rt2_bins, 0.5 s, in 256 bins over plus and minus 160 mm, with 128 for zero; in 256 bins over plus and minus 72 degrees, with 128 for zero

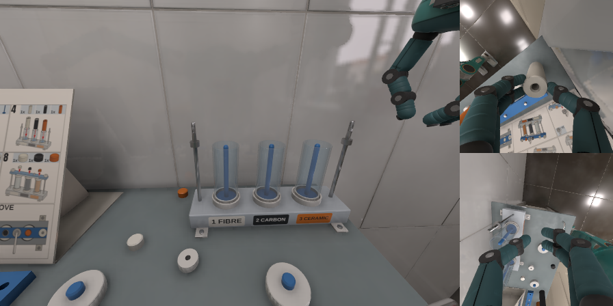R 402 -262 1043, 0 -1 -100, -98 -21 0, 16, tips 0 -17 145, 12 16 147, -12 16 147. L 284 635 913, 0 0 -100, 64 77 0, 32, tips 0 24 145, 12 -24 147, -12 -25 146. Base. Camera 201 -4 1075, 92 -4 -39, -5 -100 0

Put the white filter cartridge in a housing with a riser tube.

0 128 128 128 128 128 128 223 128 128 128 128 128 128 128 128 128 133 112 149 128 128 127 220 128 128 128 128 128 128 128 128 128 128 128 128
